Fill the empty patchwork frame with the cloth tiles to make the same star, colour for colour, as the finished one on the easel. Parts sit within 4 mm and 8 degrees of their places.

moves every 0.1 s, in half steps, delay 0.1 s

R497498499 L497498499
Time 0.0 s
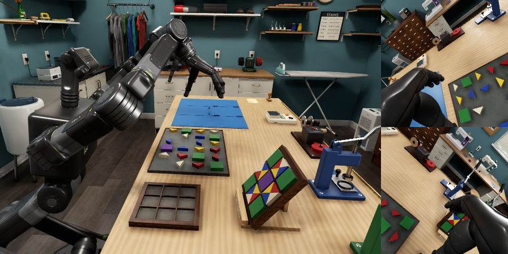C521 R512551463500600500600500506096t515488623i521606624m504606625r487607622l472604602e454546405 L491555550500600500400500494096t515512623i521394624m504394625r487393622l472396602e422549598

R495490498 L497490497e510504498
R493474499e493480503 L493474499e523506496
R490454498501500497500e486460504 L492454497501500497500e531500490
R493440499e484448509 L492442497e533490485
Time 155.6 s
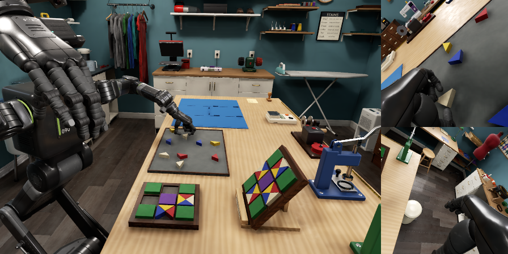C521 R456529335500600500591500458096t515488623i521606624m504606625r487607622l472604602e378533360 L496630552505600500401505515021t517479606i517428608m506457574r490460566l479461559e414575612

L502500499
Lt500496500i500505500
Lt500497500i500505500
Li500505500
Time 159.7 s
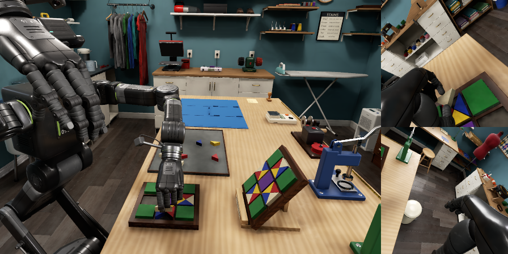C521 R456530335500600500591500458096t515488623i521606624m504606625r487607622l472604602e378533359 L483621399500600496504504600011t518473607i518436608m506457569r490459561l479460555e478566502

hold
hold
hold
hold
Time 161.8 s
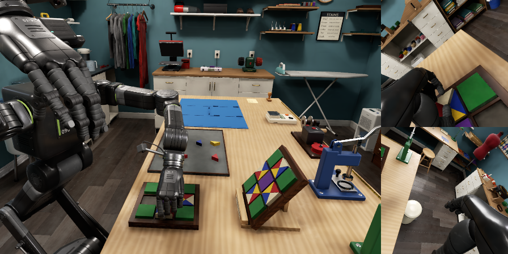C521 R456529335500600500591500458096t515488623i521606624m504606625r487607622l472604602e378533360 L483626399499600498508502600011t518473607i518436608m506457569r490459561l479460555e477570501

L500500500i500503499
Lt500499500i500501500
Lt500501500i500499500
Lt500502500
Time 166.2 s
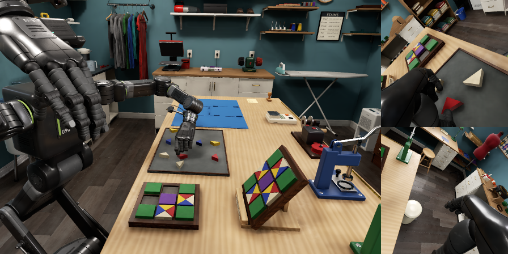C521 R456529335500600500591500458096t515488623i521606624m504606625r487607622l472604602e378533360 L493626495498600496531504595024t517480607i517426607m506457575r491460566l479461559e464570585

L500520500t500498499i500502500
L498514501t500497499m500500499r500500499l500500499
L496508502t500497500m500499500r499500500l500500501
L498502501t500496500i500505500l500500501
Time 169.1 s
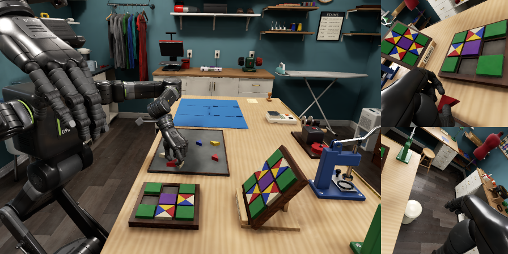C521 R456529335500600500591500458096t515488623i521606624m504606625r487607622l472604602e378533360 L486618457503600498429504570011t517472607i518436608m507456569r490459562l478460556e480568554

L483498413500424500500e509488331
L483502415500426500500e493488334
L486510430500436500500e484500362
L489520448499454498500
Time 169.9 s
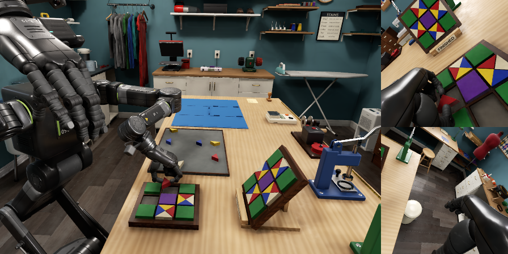C521 R456530335500600500591500458096t515488623i521606624m504606625r487607622l472604602e378533360 L482622432505600500400505505011t517472607i518436608m507456569r490459562l478460556e480569509

hold
L499506503501500502500
L499514503502498504500
L499520503
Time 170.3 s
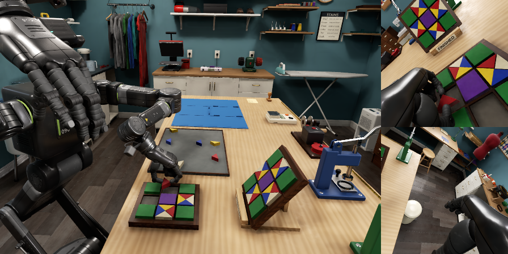C521 R456529335500600500591500458096t515488623i521606624m504606625r487607622l472604602e378533360 L482622432505600500400505505011t517472607i518436608m507456569r490459562l478460556e480569509

L499520503
L499516503
L499510503
L497502503
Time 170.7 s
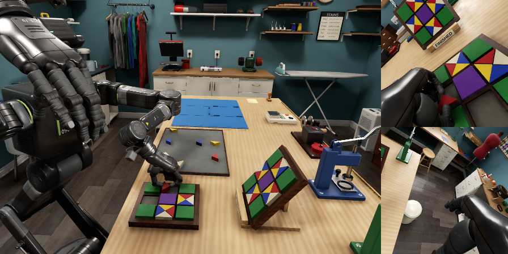C521 R456529335500600500591500458096t515488623i521606624m504606625r487607622l472604602e378533360 L482626432503600501400503504011t517472607i518436608m507456569r490459562l478460556e480572508

L495498502t500499499i500503499r500500499
L493498503t500499500i500501500
Lt500501500i500499500r500500501
Lt500502500r500500501
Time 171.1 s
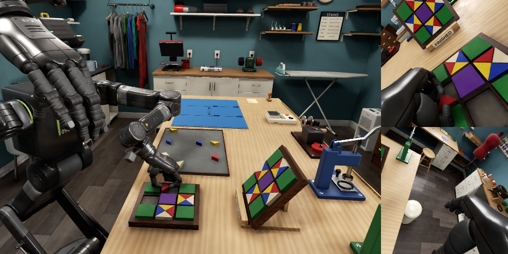C521 R456529335500600500591500458096t515488623i521606624m504606625r487607622l472604602e378533360 L482627432503600501400503504011t518472607i518436608m507456569r490459561l478460556e480572508

L499498503t500503500i500498500
Lt500501500i500497500m500500501
hold
hold
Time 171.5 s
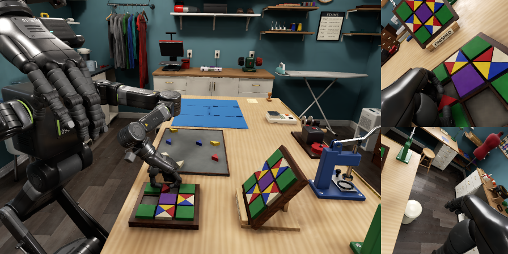C521 R456529335500600500591500458096t515488623i521606624m504606625r487607622l472604602e378533360 L481627432503600501400503504014t517474607i518433608m507456569r490460562l478460556e480572508

Lm500500502r500500502l500500501
Lm500500503l500501502
Lm500500503r500500502l501501503
Lm500500502r500500502
Lm500500502r500500502
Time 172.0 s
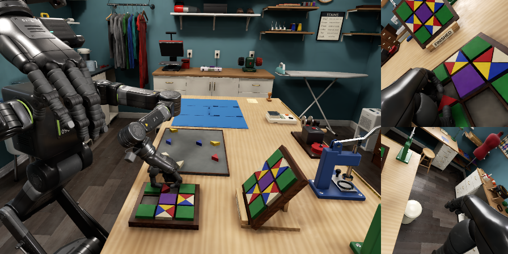C521 R456529335500600500591500458096t515488623i521606624m504606625r487607622l472604602e378533360 L481627432503600501400503504015t518474607i518432608m507456573r490460565l479461559e480572508

Li499501500l500500501
hold
L500498504
hold
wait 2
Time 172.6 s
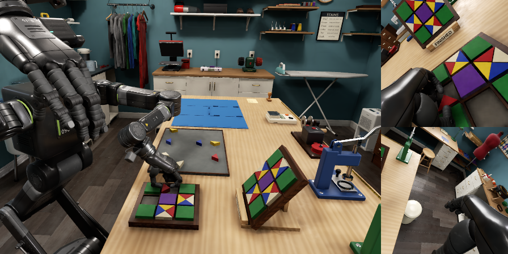C521 R456529335500600500591500458096t515488623i521606624m504606625r487607622l472604602e378533360 L482627433503600501400503504014t518474607i517433608m507456574r490460566l478461559e480572508

L500482511t500502500i500497500
L504470524t499506501i499493500
L518470558498498501500t499506500i499494499e515480557
L528484591e518486588
L538494617500496500500e518490617
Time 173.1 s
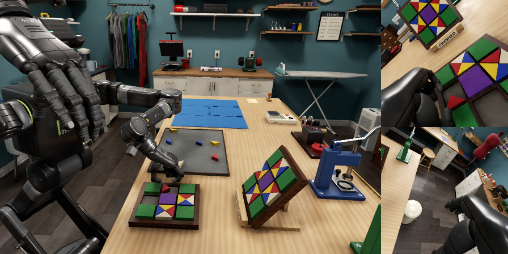C521 R456530335500600500591500458096t515488623i521606624m504606625r487607622l472604602e378533360 L483623437503600501400503504022t517479607i516427608m507456574r490460566l478461559e481570513

L540496627e510494627
L539498629500496500500e500494632
L539498629e489494635
L539498629499498498500e477496638
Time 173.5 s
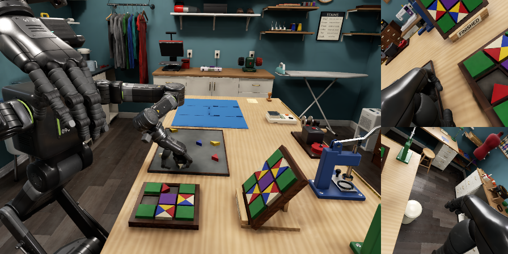C521 R456529335500600500591500458096t515488623i521606624m504606625r487607622l472604602e378533360 L490623460503600500400503502024t517480607i516426607m507456574r490460566l478461559e483569537

L542496630501498497500e465494637
L541498629502496499500e456496634
L541498629e444496629
L541498629500496500500e433500627
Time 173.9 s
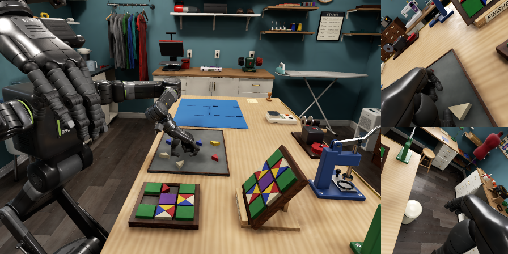C521 R456529335500600500591500458096t515488623i521606624m504606625r487607622l472604602e378533360 L498623484504600500400504500024t517480607i516426607m507456574r490460566l478461559e477568563

L541498629e423498621
L540498627e417498608
L541498629499498498500e413498594
L538498623499496498500
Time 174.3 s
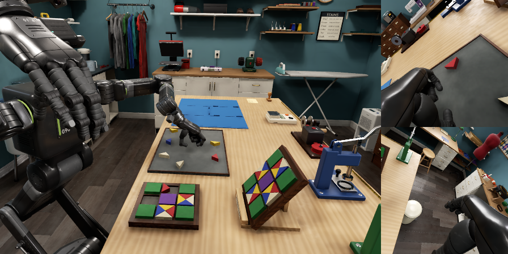C521 R456529335500600500591500458096t515488623i521606624m504606625r487607622l472604602e378533360 L506623508504600500400504499024t517480607i516426607m507456574r490460566l478461559e463567585

L534500614
L526508587
L518516558
L508512527
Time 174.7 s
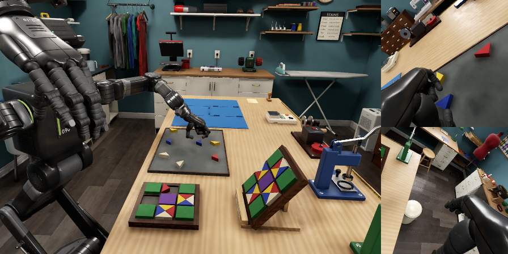C521 R456529335500600500591500458096t515488623i521606624m504606625r487607622l472604602e378533360 L512623529504600500400504497024t517480607i516426607m507456574r490460566l478461559e448568599

L501504508502498499500
hold
hold
hold
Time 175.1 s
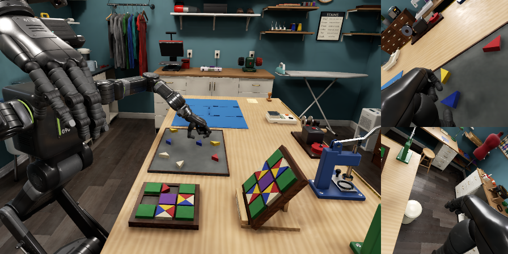C521 R456529335500600500591500458096t515488623i521606624m504606625r487607622l472604602e378533360 L514625533505600500400505496024t517480607i516426607m507456574r490460566l478461559e446568600

hold
hold
L499498498
L498498496
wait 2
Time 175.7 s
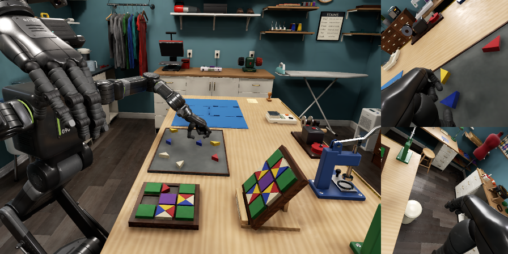C521 R456529335500600500591500458096t515488623i521606624m504606625r487607622l472604602e378533360 L514625533505600501400505496024t517480607i516426607m507456574r490460566l478461559e447568600

L498498501
hold
L498504501
L500512500500502500500
L500520500
L500520500
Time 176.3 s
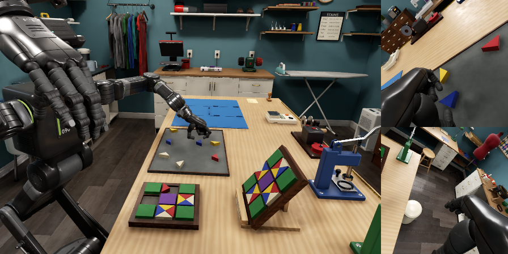C521 R456529335500600500591500458096t515488623i521606624m504606625r487607622l472604602e378533360 L513626533505600501400505496024t517480607i516426607m507456574r490460566l478461559e447568600

L500516500t500498500i500501500
L501512502t500497499i500502499m500500498r500500498l500500498
Lt500495500i500504501m499500500r500500501l501500500
Li500504501r500500501
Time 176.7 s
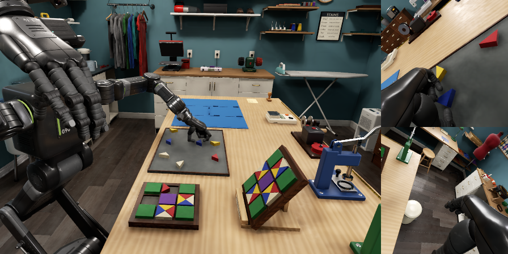C521 R456529335500600500591500458096t515488623i521606624m504606625r487607622l472604602e378533360 L514630533505600501400505497022t517479606i517427607m507456574r490460565l478461559e447569599

L497498499i500504500m500500501l500500501
Lt501498500i501505500
Lt501498500i501505500
Lt501498500i501505500
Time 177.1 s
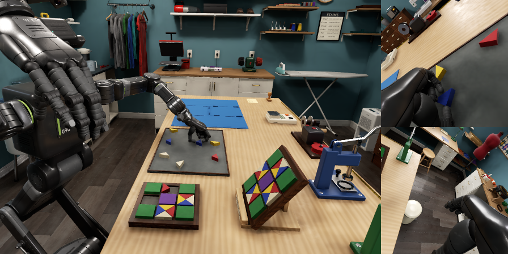C521 R456529335500600500591500458096t515488623i521606624m504606625r487607622l472604602e378533360 L514630533505600501400505497015t517475607i517432608m506456574r490460566l478461560e447569599

Lt500497500i500505500
Lt500501500i500501500
Lt500499499i500502499m500500499r500500498l501500499
Lm500500497r500500497l501500497
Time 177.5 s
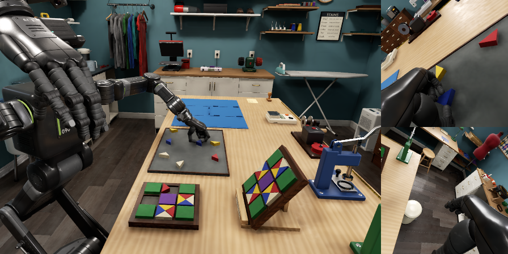C521 R456529335500600500591500458096t515488623i521606624m504606625r487607622l472604602e378533360 L514630533505600501400505497012t517474607i518436608m506456574r490460566l478461560e447569599

L498496501t500497499i500503499r500500497
L500494500m500500497r500500497
L500482500m500500497l500499498
L498464496r500499498
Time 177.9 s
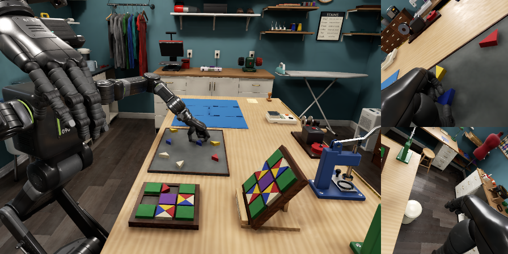C521 R456529335500600500591500458096t515488623i521606624m504606625r487607622l472604602e378533360 L514630533505600501400505497011t518472607i517436608m506456570r490460562l479461557e447569599

L492448477i501504498
L482444442500502500500
L474452404
L470468382500504500500e580490430
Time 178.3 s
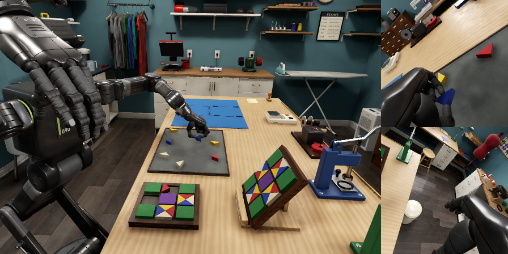C521 R456529336500600500591500458096t515488623i521606624m504606625r487607622l472604602e378533360 L512621526505600500400505498011t518472607i518436608m506456569r490459561l479460555e449568598

L467484370e590488413
L466492366e591488400
L464498367501502502500e586494389
L466498366500504500500e576496382
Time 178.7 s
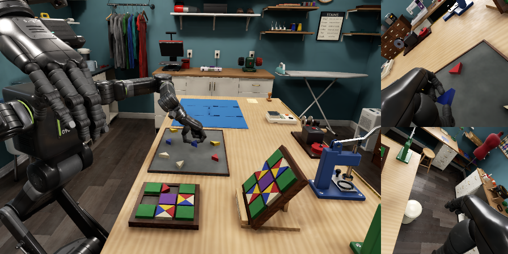C521 R456529335500600500591500458096t515488623i521606624m504606625r487607622l472604602e378533360 L506618502505600500400505499011t518472607i518436608m506456569r490459561l479460555e465566583

L465500369500504500500e567500371
L465498369498504501500e554500368
L465498371498504501500e543500366
L466496366e532500358
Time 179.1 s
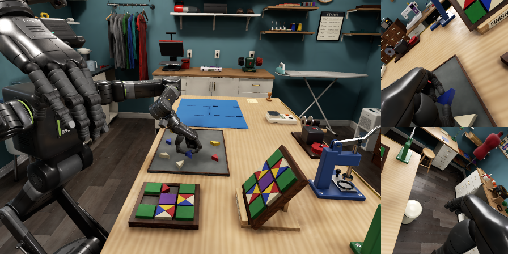C521 R456529335500600500591500458096t515488623i521606624m504606625r487607622l472604602e378533360 L500618476504600500400504501011t518472607i518436608m506456569r490459561l479460555e478566559

L465498371499504498500e520502361
L465498369e510504362
L466500373500504500500e499504367
L466500377e489504369
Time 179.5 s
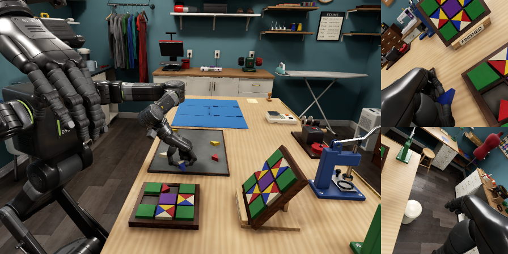C521 R456529335500600500591500458096t515488623i521606624m504606625r487607622l472604602e378533360 L494618451505600500400505504011t518472607i518436608m506456569r490459561l479460555e483566533

L472508399
L480520432497502499500
L491524467
L498514490
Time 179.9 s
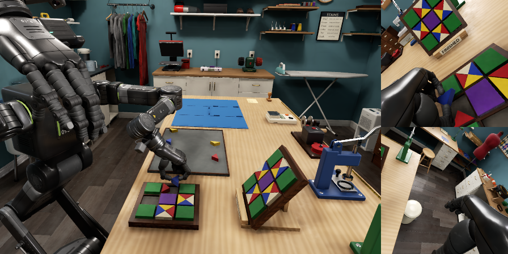C521 R456530335500600500591500458096t515488623i521606624m504606625r487607622l472604602e378533360 L489621433504600500400504505011t518472607i518436608m506456569r490459561l479460555e481567512

hold
hold
hold
hold
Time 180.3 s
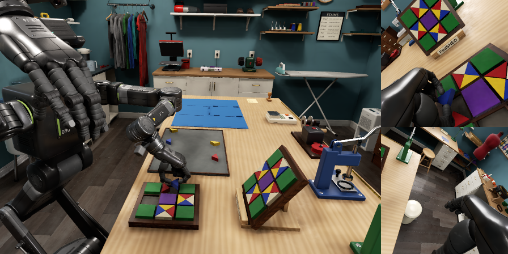C521 R456529335500600500591500458096t515488623i521606624m504606625r487607622l472604602e378533360 L489622432505600500400505505011t518472607i518436608m506456569r490459561l479460555e481569511

hold
L500498504
L501498506
hold
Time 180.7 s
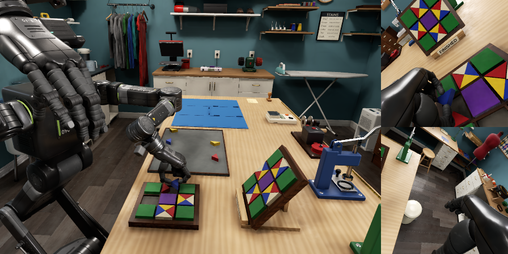C521 R456529335500600500591500458096t515488623i521606624m504606625r487607622l472604602e378533360 L489622432505600499400505505011t518472607i518436608m506456569r490459561l479460555e481569511

hold
hold
L498504501
L496510502500502500500
L496516502
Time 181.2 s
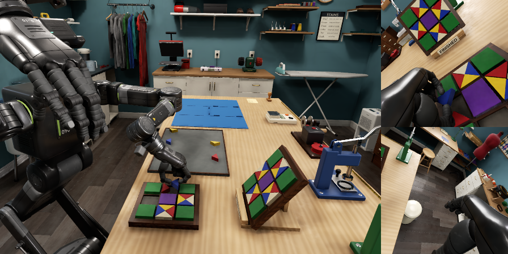C521 R456529335500600500591500458096t515488623i521606624m504606625r487607622l472604602e378533360 L489623432505600499400505505011t518472607i518436608m506456569r490459561l479460555e481569511

L497514503
L495510504
L493504503
L493502503
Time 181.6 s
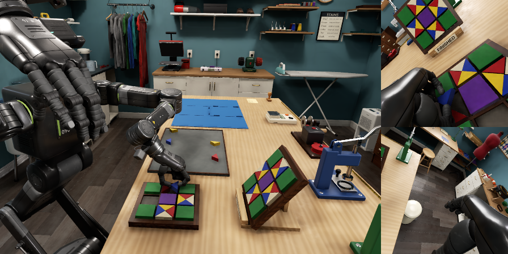C521 R456529335500600500591500458096t515488623i521606624m504606625r487607622l472604602e378533360 L489625432505600500400505506011t518472607i518436608m506456569r490459561l479460555e481571511

L495504502
L498504501
L499506503
L501504502
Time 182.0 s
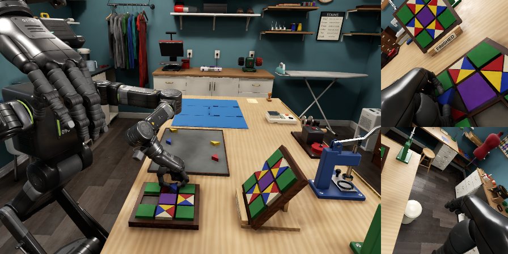C521 R456529335500600500591500458096t515488623i521606624m504606625r487607622l472604602e378533360 L488626432505600499400505506011t518472607i518436608m506456569r490459561l479460555e481571511

L503500503t499499499i500503498
Lt499500500i500501500
Lt500501500i500499500
Lt500502500
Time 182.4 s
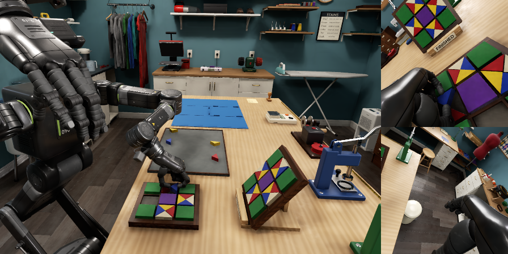C521 R456529335500600500591500458096t515488623i521606624m504606625r487607622l472604602e378533360 L489627432505600500400505506011t517472607i517435608m506456569r490459561l479460555e481572511

Lt500502500i500496500m500500501r500500501l500500501
Lt500501500i500497500m500500503r500500502l500500502
Lm500500504l500501503
Lm500500504r500500502
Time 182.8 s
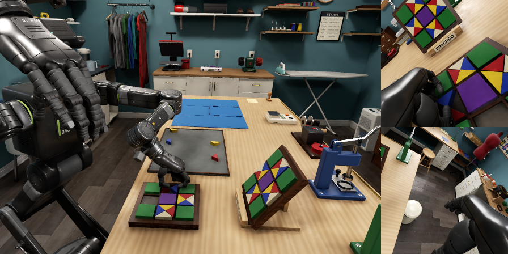C521 R456529335500600500591500458096t515488623i521606624m504606625r487607622l472604602e378533360 L489627432505600500400505506015t517474607i518432608m506456571r490459562l478460557e481572511

Lr500500502l500500502
Lr500500502
Ll501500501
Lr500501501
L500490509500498500500t499505500i499495499
L502476519500494500500t499506499i499494499
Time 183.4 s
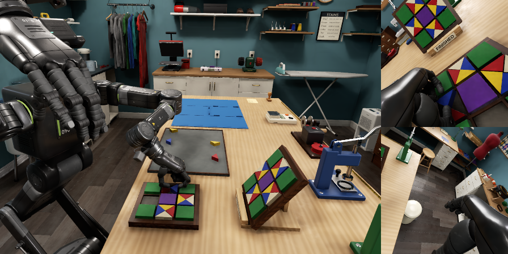C521 R456529335500600500591500458096t515488623i521606624m504606625r487607622l472604602e378533360 L489627432505600500400505506015t517474607i518432608m506456574r490460566l479461559e481572511

L511468548500484500500t499505500e507480530
L519478586500470500500e511484554
L526490620500460500500e513492577
L527500637500456500500e511480587
